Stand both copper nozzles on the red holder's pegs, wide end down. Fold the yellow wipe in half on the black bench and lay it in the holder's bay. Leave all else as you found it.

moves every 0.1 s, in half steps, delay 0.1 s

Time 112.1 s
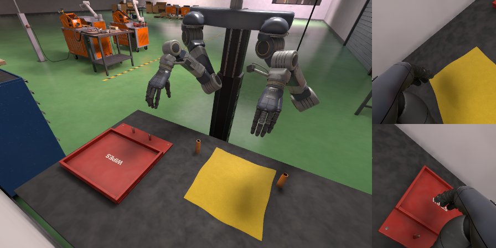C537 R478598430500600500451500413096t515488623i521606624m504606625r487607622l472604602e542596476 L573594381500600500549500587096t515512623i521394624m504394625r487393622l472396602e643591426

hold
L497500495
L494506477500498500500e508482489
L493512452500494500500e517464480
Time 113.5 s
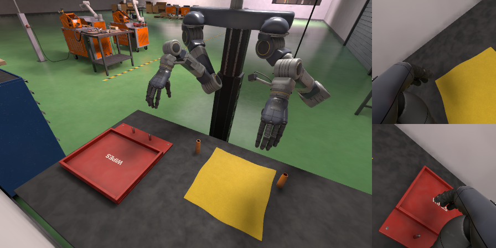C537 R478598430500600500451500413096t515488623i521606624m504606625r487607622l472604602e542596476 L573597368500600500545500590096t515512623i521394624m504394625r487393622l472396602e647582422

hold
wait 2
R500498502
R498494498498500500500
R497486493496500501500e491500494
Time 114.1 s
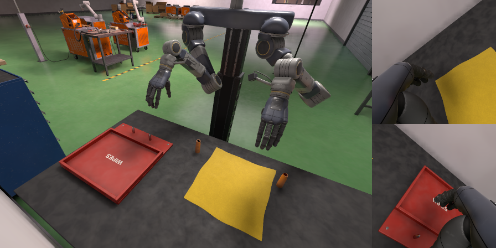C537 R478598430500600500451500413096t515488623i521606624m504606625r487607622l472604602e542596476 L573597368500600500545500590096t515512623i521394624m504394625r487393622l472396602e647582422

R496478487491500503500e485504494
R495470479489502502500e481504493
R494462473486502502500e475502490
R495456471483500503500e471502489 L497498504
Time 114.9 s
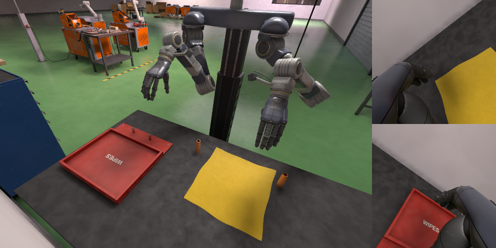C537 R477583417495598482450482415096t515488623i521606624m504606625r487607622l472604602e532597473 L573597368500600500545500590096t515512623i521394624m504394625r487393622l472396602e647582422

R510444463481496503500e447502491
R514450466483496503500e444504495
R520456467487496504500e439502498
R523464469489494504500e437502500
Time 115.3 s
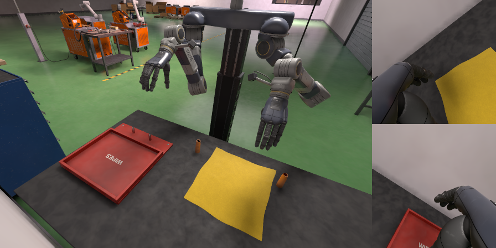C537 R479571408492595470454470417096t515488623i521606624m504606625r487607622l472604602e520597471 L573597368500600500545500590096t515512623i521394624m504394625r487393622l472396602e647582422

R525474472491494503500e437502504
R526488474496494501500e436500508
R526500478500494500500e437500512
R525516484504494501500e437500514
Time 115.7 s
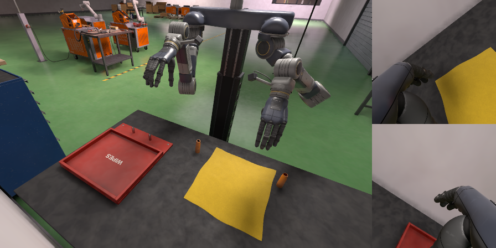C537 R484565401491593464458464417096t515488623i521606624m504606625r487607622l472604602e506597471 L573597368500600500545500590096t515512623i521394624m504394625r487393622l472396602e647582422

R522528487506494499500e438500518
R520540491509496497500e440500521
R517548497513500496500e444498523
R512558502515502496500e448496524
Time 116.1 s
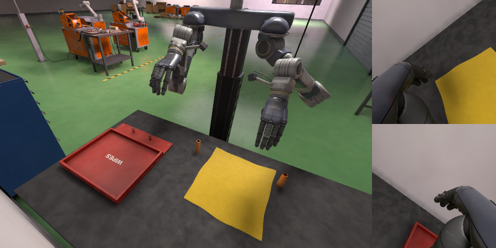C537 R490571397493595469461469413096t515488623i521606624m504606625r487607622l472604602e493597475 L573597368500600500545500590096t515512623i521394624m504394625r487393622l472396602e647582422

R507562505515502496500e451496527
R502566511517502495500e455498527
R497566516517504495500e459496526
R497564518517506495500e464496525
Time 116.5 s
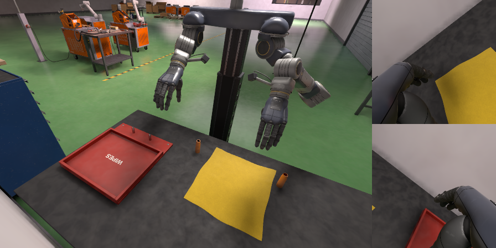C537 R492585398495598481459481411096t515488623i521606624m504606625r487607622l472604602e482596481 L573597368500600500545500590096t515512623i521394624m504394625r487393622l472396602e647582422

R495560519517506495500e468496523
R493554521515506496500e473496520
R493548521513506496500e479496519
R495538517511504496500e483496516
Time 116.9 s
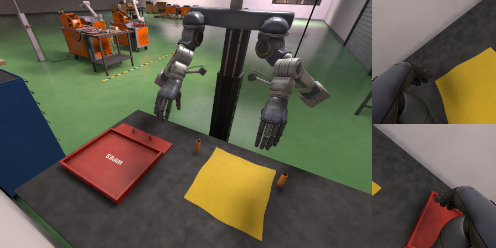C537 R491599402498600493454493412096t515488623i521606624m504606625r487607622l472604602e475596486 L573597368500600500545500590096t515512623i521394624m504394625r487393622l472396602e647582422

R495528515509504497500e486498510
R496520512e491498507
R497510508502502500500
hold
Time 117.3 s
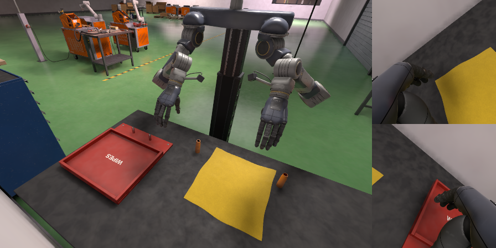C537 R490606405500600500451500413096t515488623i521606624m504606625r487607622l472604602e472596489 L573597368500600500545500590096t515512623i521394624m504394625r487393622l472396602e647582422

hold
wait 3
R499496504
hold
hold
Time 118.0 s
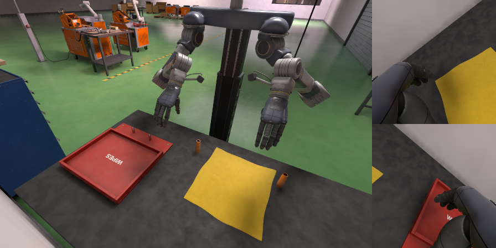C537 R490607406500600500451500413096t515488623i521606624m504606625r487607622l472604602e472595489 L572597368500600500545500590096t515512623i521394624m504394625r487393622l472396602e647582422

R511510506t500501501i500499501m500498500r500498500l500499501 L509516493500496500500t500499500i500501500m500502500r500502500l500501501
R525520506t500510501i500490501m500490500r500490500l500493504 L521538483500492500500t500490501i500510501m500510500r500510500l500507504
R539532506t500512501i500487501m500488500r500488500l500492504 L532558475500486500500t500488501i500513501m500512500r500512500l500508504
R551542508t500515501i500487500m500488500r500488500l501492504 L539570470500484500500t500485501i500513501m500512500r500512500l501508504
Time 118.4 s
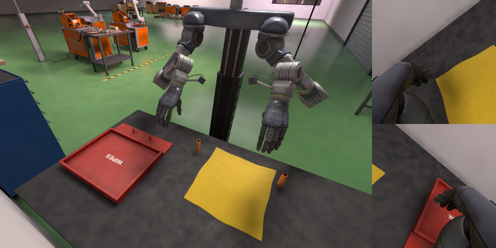C537 R492609406500600500451500413096t515491624i521602625m504603625r488603622l472602603e473597490 L575601366500600501542499591096t515509624i521398625m504397625r488397622l472398603e647585424

R557548511t500513500i500488500m500488500r500488500l501492503 L550576476498482500500t500487500i500512500m500512500r500512500l501508503e511536544
R559550511t500512500i500488500m500488500r500488500l500492503 L561574485498480500500t500488500i500511500m500512500r500512500l500508503e513536555
R561550512t500511500i500489500m500488500r500488500l500491502 L573568500500478500500t500489500i500510500m500512500r500512500l500509502e514538565
R561552510t500505500i500495500m500495500r500495500l500493501 L579562511500480500500t500496500i500501500m500501500r500506500l500508501e513536571
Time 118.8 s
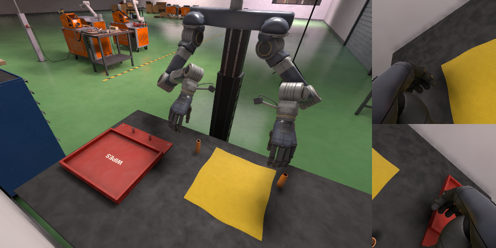C537 R504619408500600500451500413062t515509624i521584625m504586625r488586622l473591608e479602491 L586618360500600500529500596062t515491624i521415626m504414625r488413622l473409608e649593434

R561554510t500503500i500496500m500495500r500495500l500495500 L577558510498486500500t501487499i500506500m500502500r500505500l500508500e512530567
R561552510t500498500i500499500m500499500l500496500 L572554504498490500500t500497500i500504500m500504500l500504500
R549544510t500506500i500496500m500497500l500496500 L557544499t500493499i500506499l500503500
R535532508t500502500i500499500l500498500 L539530496t499503500i500501500m500503500l500501500
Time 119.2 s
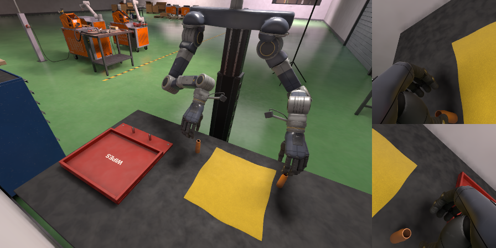C537 R518631410500600500451500413050t515514624i521578625m504579625r488579622l472583609e485606492 L603631361500600500517500598045t516480624i521422626m504419625r488421622l472419609e652600449

R517518505t500508499i500495499m500497499l500499500 L520514499m500501500
Rt500499500i500501500m500499500 L506504501
hold
hold
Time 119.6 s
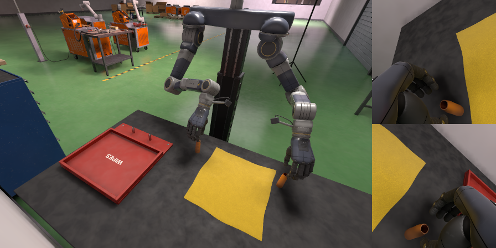C537 R523636410500600500451500413042t515519624i521574625m504577625r488578622l472580609e488607492 L608636360500600500517500599045t515483624i521423626m504422625r488422622l472420609e652601453

R500516500t500503500i500497500m500496500r500496500l500497500 L500514502500498500500t500497500i500504500m500504500r500504500l500503500
R498536500498500498500t500508499m500498500l500495500e498506512 L500534500t501493499i500505499m500502499l500504500
R498550500t500503500m500497500l500498500 L500550502t500497500i500503500m500503500l500502500
R498556502t500508499i500496500m500497500l500498500 L497554504t500493499i500504499m500502499l500501500
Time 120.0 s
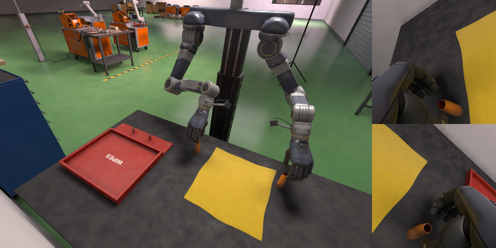C537 R523640410500600500451500413040t515520624i521574625m504574625r488575622l472578609e488608493 L608640360500600500516500599040t515480624i521426625m504425625r488425622l472423609e651602453

R499552504t500498500i500499500m500499500 L498550502t501485497i500509498m500505499l500501500e491510509
R499540504i500501500 L500540502t500502500i500499500m500501500
R500522502 L502520502t500507502
Ri500501500 L499504504
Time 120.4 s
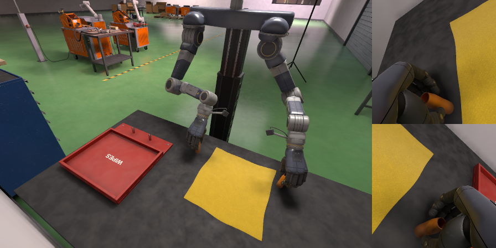C537 R523651410501600500451500413036t515522624i521572625m504573625r488574622l472576609e489610497 L608651360500600500516500599025t516470622i521433624m504428624r488426622l472424609e648605456

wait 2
L500498502
hold
Rt500503500i500496500m500496500r500495500l500496500 Lt500494499i500504500m500503500r500504500l500504500
Rt500504500i500495500m500495500 Lt500493499m500504500r500505500
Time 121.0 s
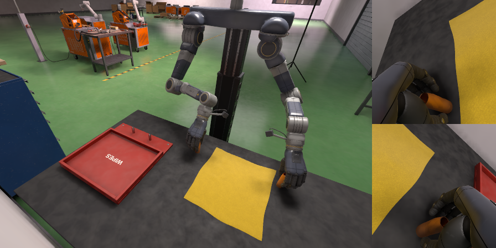C537 R523652410501600500451500413039t515520624i521573625m504573625r488574622l472576609e490611497 L608651360500600500516500599038t515480625i521427625m504427625r488426622l472424609e648605456

Ri500495500m500495500r500495500l500496500 Li500504500m500504500r500505500l500504500
Rt500503500i500495500m500495500r500495500l500495500 Lt500496500i500504500m500504500r500505500l500505500
Rt500503500i500495500m500495500r500495500l500495500 Li500504500m500504500r500505500l500505500
Ri500495500m500495500r500495500l500495500 Lt500497500i500504500m500504500r500505500l500505500
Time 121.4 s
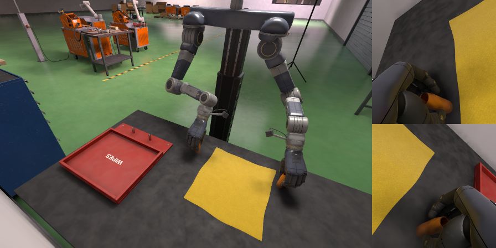C537 R523651410501600500451500413029t515524624i521568625m504567625r488568622l472571609e490611497 L608651360500600500516500599027t515473624i521432625m504432625r488432622l472429609e648605456

Rt500503500i500495500m500495500r500495500l500494500 Lt500496500i500504500m500504500r500505500l500506500
Rt500503500i500495500m500495500r500495500l500494500 Lt500501500i500504500m500504500r500505500l500506500
Rt500504501i500495500m500497500r500495500l500494500 Li500502500m500504500r500505500l500506500
Rt500502499i500498499m500499499r500495500l501495500 Lt500499500i500501500m500499500l501503500
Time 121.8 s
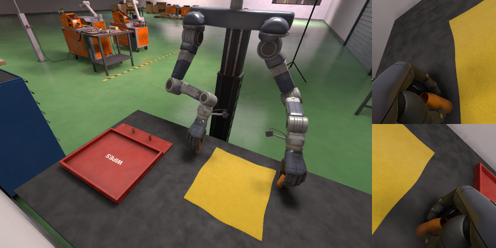C537 R523651410501600500451500413021t515527624i521562626m504562626r488561622l472563609e490611497 L608651360500600500516500599021t515472624i521436625m504436625r488438622l472437609e648605456

Rt500508498i500497499m500498499 Lt500491498i500502499m500499500
Rt501513496i500494497m500497498 Lt501486496i500505498m500500499
R499496504t500509498i500496499 L499494504t501485496i500507498m500503499
R497476504t500509498i499494498m500495498r500498500l500499500 L497476504t501490497
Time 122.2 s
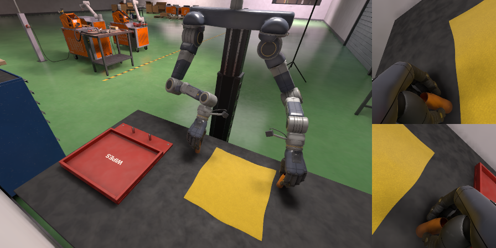C537 R523651410501600500451500413019t515528624i521561625m504562626r488557622l473558609e490611497 L608651360500600500516500599019t515470624i521436625m504436625r488441622l473440609e648605456

R493450503 L493450503t501493499i499506499
R489422504e483482479 L489422506
R485406508t501510498e478478474 L482406511i499506498m500504498
R470408513t501512497i500493498e477480482 L463408518500506500500t501490497i500507497
